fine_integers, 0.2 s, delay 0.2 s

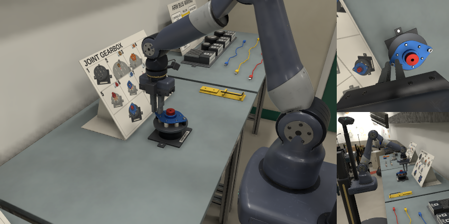R 505 -57 92, 0 -1 -100, -100 9 0, 14. Base. Camera 114 700 584, 36 -78 -51, -91 -42 0
50506,-5708,9246,21223,-23126,107,1444,0,0,0

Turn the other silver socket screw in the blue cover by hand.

50493,-5704,9301,29204,-11515,99,1444,2,0,0
